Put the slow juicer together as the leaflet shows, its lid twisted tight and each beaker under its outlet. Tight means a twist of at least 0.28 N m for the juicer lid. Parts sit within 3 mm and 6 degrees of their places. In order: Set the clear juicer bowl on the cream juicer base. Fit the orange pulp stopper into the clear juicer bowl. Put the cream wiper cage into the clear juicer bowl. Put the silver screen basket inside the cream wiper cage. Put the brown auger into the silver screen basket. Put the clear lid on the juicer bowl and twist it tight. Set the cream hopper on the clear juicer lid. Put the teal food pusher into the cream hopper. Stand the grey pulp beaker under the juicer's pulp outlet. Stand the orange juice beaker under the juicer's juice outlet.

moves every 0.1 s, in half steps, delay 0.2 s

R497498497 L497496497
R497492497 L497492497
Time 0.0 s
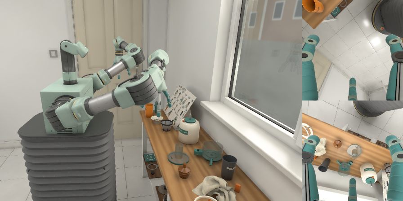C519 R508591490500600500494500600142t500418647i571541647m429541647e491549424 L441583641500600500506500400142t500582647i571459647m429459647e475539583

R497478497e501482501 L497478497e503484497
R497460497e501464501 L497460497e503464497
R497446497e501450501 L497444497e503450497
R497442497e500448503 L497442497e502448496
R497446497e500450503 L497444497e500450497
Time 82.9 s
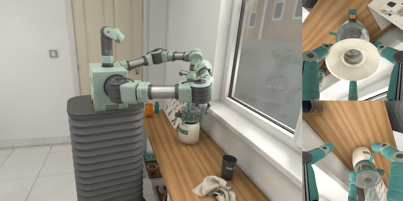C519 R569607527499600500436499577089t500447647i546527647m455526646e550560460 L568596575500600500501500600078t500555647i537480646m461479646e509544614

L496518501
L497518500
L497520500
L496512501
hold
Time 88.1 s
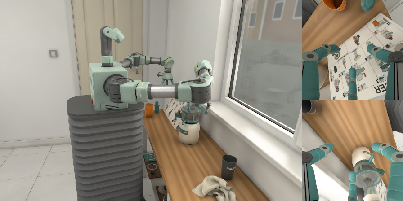C519 R569607527499600500436499577089t500447647i546527647m455526646e550560460 L534622677500600499501501600068t500542647i536479647m464479647e464558668

L444574572
L444576566503500500500
L447576561
L458564546
L468548530
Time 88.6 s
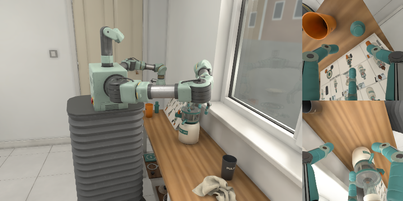C519 R569607527499600500436499577089t500447647i546527647m455526646e550560460 L521640695500600499501501600068t500542647i536479647m464479647e455568672

L483524514
hold
hold
hold
hold
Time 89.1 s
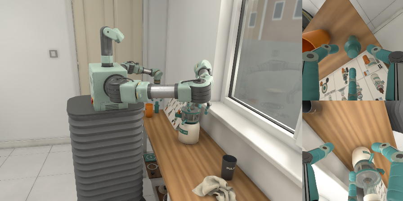C519 R569607527499600500436499577089t500447647i546527647m455526646e550560460 L515651703500600499501501600068t500542647i536479647m464479647e453574673

hold
L500496494
L500494492
hold
hold
hold
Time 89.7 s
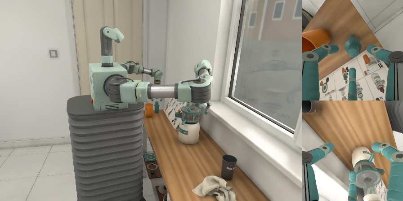C519 R569607527499600500436499577089t500447647i546527647m455526646e550560460 L515651702500600500501500600068t500542647i536479647m464479647e453574673

L499512499t500494500i495503500m505503500
L499526499t500488500i490506500m510506500
L499534499t500488500i490506500m510506500
L497530497t500488500i490506500m510506500
L497520497501500499500t500487500i489506500m510506500
L497510497t500488500i489506500m510506500
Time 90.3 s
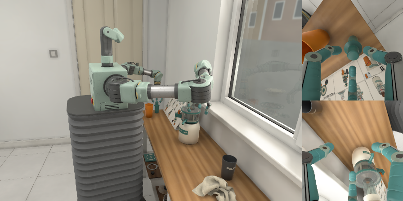C519 R569607527499600500436499577089t500447647i546527647m455526646e550560460 L515655702500600500501500600050t500532647i529483647m471483647e454576672

Lt500489500i489506500m511506500
Lt500494500i495503500m505503500
Lt500497498i497502498m504502498
Lt500492495i490506494m510506494
Lt500487493i484509491m516510491
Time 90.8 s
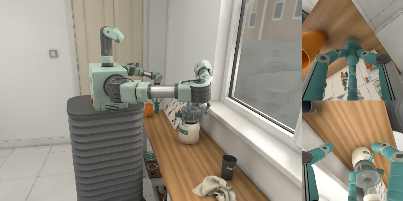C519 R569607527499600500436499577089t500447647i546527647m455526646e550560460 L515658702500600500501500600025t500519648i517490648m481489648e454578672

Lt500486493i483510490m517511490
Lt500490496i489507494m512508494
R505504487500500497500t500492500i507504500m493504500 L499484496
R516518468502500496500t500484500i514508500m486508500 L500462494
R533534444502500493500 L503432486i489506495
